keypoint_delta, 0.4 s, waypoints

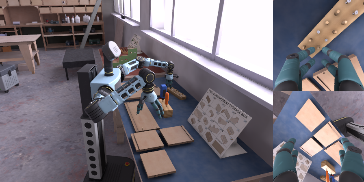R 72 581 945, 10 99 4, -88 7 48, 112, tips 19 -66 131, 19 66 131, -19 66 131, -19 -66 131. L 323 824 1835, 0 100 0, -34 0 -94, 16, tips 18 16 131, 19 -16 131, -19 -16 131, -19 16 131. Base. Camera 1735, 0 43 90, 100 1 0

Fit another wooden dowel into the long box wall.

R500500500499500500499500500t500500500i500500500m500500500r500500500 L500515501502500503499500495m500501500r500500500 B500500500
